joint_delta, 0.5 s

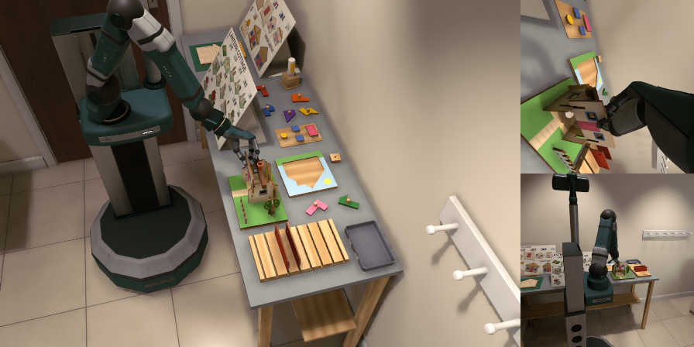R joints -54 21 132 -24 -48, 370 408 934, 57 4 -82, -1 100 4, 0, tips 16 39 124, 22 53 126, 3 53 125. Torso joints 617. Base. Camera 1355 128 2072, -62 20 -76, 30 95 1

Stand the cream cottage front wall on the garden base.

R501521501479499500t505533483i497475487m502490495 B500500500
